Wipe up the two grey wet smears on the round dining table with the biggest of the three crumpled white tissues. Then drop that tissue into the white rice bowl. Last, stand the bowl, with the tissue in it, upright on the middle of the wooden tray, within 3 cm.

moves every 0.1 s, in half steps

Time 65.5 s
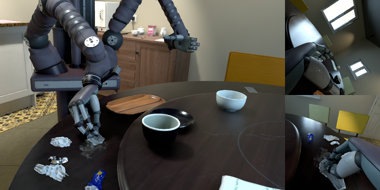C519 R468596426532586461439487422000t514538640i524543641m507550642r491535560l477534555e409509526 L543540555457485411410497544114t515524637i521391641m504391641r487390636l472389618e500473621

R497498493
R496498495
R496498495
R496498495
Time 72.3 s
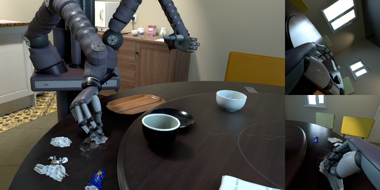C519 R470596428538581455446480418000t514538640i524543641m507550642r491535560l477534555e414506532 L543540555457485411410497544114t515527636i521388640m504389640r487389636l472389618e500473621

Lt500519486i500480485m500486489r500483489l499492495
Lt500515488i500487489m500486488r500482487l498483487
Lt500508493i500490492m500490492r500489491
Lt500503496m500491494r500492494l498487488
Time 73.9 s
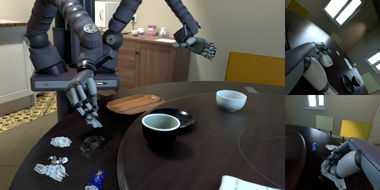C519 R466581430539581456447481418000t514538640i524543641m507550642r491535560l477534555e406495535 L557547533461519410408500540114t515539628i521378632m504377632r487375627l470375608e501473618

R438450523505490492500 L557524399541492476500i500498499m500499500
R437460522505490492500 L555526398539492475500
R442468520505490492500 L555530398539492475500
R453474518505492492500 L555534398540492478500
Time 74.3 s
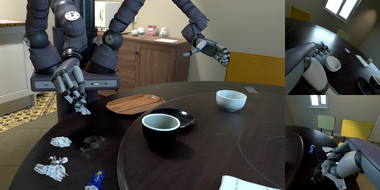C519 R457573434546580460450486414000t514538640i524543641m507550642r491535560l477534555e395486538 L567554516468544416407503537114t515539628i521376631m504376632r487375627l470375608e506475614

R464480515504494493500 L552536403538492477500
R472486511 L550536409535492477500
R480490509501496498500 L546534416532492480500
R487494506501498498500 L541530424528494482500
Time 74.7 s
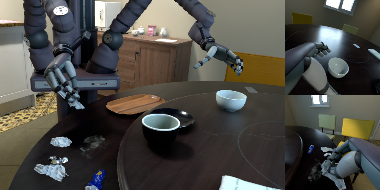C519 R452571436549579463453489413000t514538640i524543641m507550642r491535560l477534555e389483540 L576562501477564427407506535114t515539628i521376631m504376632r487375627l470375608e513480605

R493496503 L536526431525494483500
L528520444521496485500
L518514460515496488500
L509508478
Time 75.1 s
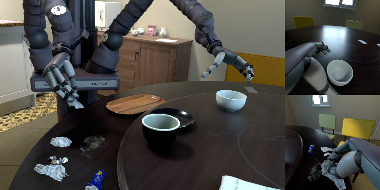C519 R451571436550579464453489412000t514538640i524543641m507550642r491535560l477534555e388482540 L582566491483574435407509535114t515539628i521376631m504376632r487375627l470375608e512483591

hold
hold
L499498502
hold
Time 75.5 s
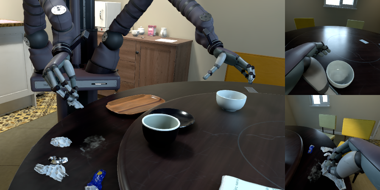C519 R451570436550579464453489412000t514538640i524543641m507550642r491535560l477534555e388482540 L583567489485575436406510534114t515539628i521376631m504376632r487375627l470375608e511483589

hold
hold
hold
L496496502
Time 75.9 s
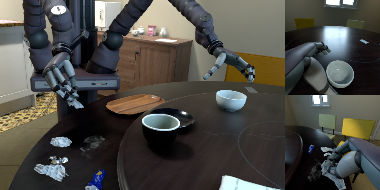C519 R451571436550579464453489412000t514538640i524543641m507550642r491535560l477534555e388482540 L583567489485576436406510534114t515539628i521376631m504376632r487375627l470375608e511483589

L495494504
hold
hold
hold
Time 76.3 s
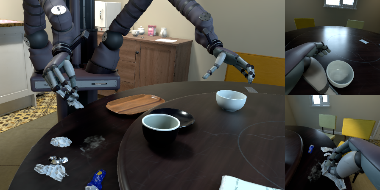C519 R451571436550579464453489412000t514538640i524543641m507550642r491535560l477534555e388482540 L583567490485575436406510534114t515539628i521376631m504376632r487375627l470375608e511483589

R501504494 Lt500498502i500503502m500504502r500504503l500502502
R509512486499498502500 Lt500496504i500504504m500505504r500505504l500503503
R519526470498498503500 Lt500496503i500504503m500505503r500505504l501504503
R530538455496496507500 Lt500497502i500505503m500504503r500504502l501505504
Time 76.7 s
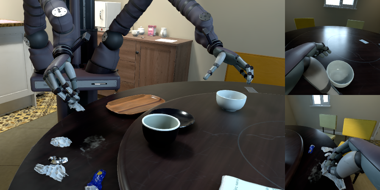C519 R453572434549579464454489412000t514538640i524543641m507550642r491535560l477534555e390485538 L583567490485575436406510534114t515535632i521380635m504381635r488380631l471379611e511483589

R542552437495496508500 Lt500497501
R550562428493496507500t501508498 Lt500497501
R545564429494496506500 Lt500496502i500503501m500502500
R537562438494496506500t502509497i499495498m499493496l500500499 Lt500499501i500500501m500501500
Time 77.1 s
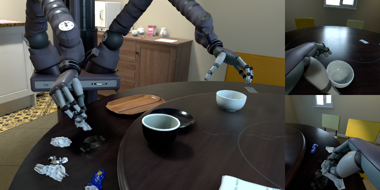C519 R461583422546581463456484411000t514538640i524543641m507550642r491535560l477534555e398497528 L583567490485576436406510534114t515531634i521384637m504384637r488383632l471382614e511483589

R524554451t502510497i498494498m499492496r500500499l500501498 Lt500497501i500503501m500502500
R513550464t502512496r500501498 Lt500501499i500499500m500499500
R505544473i497494497m500491495e523548479 L499498502
R501538479t502509497i498496498m500493496e520540484
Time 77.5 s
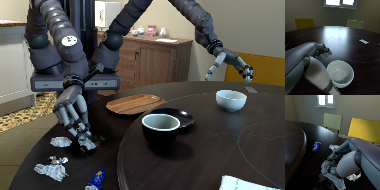C519 R464592415545581462458482411000t514538640i524542641m506550642r491536559l477535553e402508523 L583567490485576436406510534114t515531634i521384637m504384637r488383632l471382614e511483589

R500526486t502507498i499497498m500494497 Lt500501500
R501514491r500499501l500500501
R499504494r500499502
R499498497l500499501
